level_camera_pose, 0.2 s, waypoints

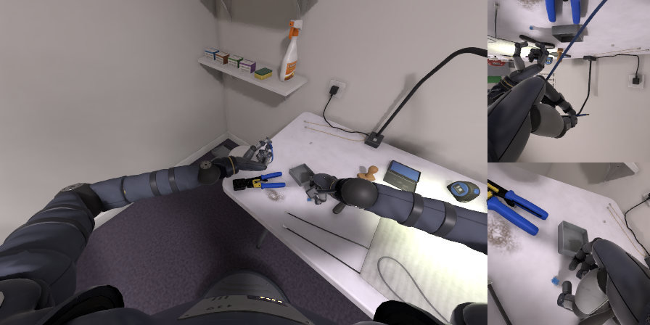R 259 541 303, 0 100 0, -3 0 100, 9, tips 17 30 107, 17 65 108, 6 43 74, -10 40 66, -21 39 60. L 81 374 405, 59 -44 67, -74 -64 23, 0, tips 14 -40 124, 17 -52 126, 6 -45 62, -10 -43 56, -22 -42 51. Base. Head 2 50. Camera 1323, 0 76 65, 100 0 0
R565635326500600500497500600009t500500500i500500500m500500500r500500500l500500500 L520594351559456567426436523000t500500500i500500500m500500500r500500500l500500500 B500500500 E500500

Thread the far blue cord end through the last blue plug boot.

R565635326500600500497500600010 L520593351553464577423441526001t502489496i502512495m500500501r500501500
